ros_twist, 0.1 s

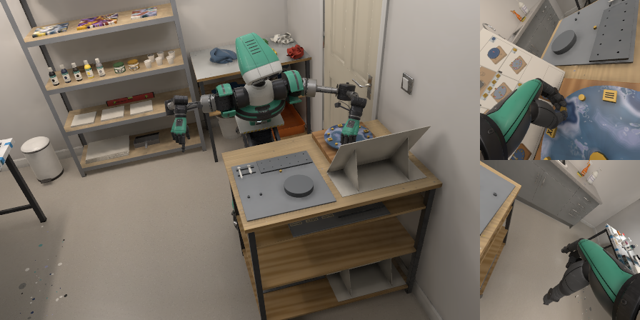R 399 -475 177, 0 0 -100, 94 -35 0, 70, tips 15 -12 123, 16 102 125, 6 44 74, -10 40 66, -22 39 60. L 574 321 79, -1 0 -100, -70 71 1, 6, tips 15 -35 124, 23 -55 125, 6 -56 125, -10 -43 56, -22 -42 51. Base. Camera 2097 -416 1246, -80 10 -59, 21 97 -12

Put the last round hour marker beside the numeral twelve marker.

right_twist: {linear: {x: 0.000, y: 0.000, z: 0.000}, angular: {x: 0.00, y: 0.00, z: 0.00}}
right_gripper: {position: 0.070}
right_thumb: {thumb_x: 0.000, thumb_y: 0.000, thumb_z: 0.000}
right_index: {index_x: 0.000, index_y: 0.000, index_z: 0.000}
right_middle: {middle_x: 0.000, middle_y: 0.000, middle_z: 0.000}
right_ring: {ring_x: 0.000, ring_y: 0.000, ring_z: 0.000}
right_little: {little_x: 0.000, little_y: 0.000, little_z: 0.000}
left_twist: {linear: {x: 0.000, y: 0.000, z: 0.000}, angular: {x: 0.00, y: 0.00, z: 0.00}}
left_gripper: {position: 0.000}
left_thumb: {thumb_x: 0.000, thumb_y: 0.039, thumb_z: 0.010}
left_index: {index_x: 0.005, index_y: -0.018, index_z: 0.003}
left_middle: {middle_x: 0.002, middle_y: -0.024, middle_z: 0.006}
left_ring: {ring_x: 0.000, ring_y: 0.000, ring_z: 0.000}
left_little: {little_x: 0.000, little_y: 0.000, little_z: 0.000}
cmd_vel: {linear: {x: 0.000, y: 0.000}, angular: {z: 0.00}}
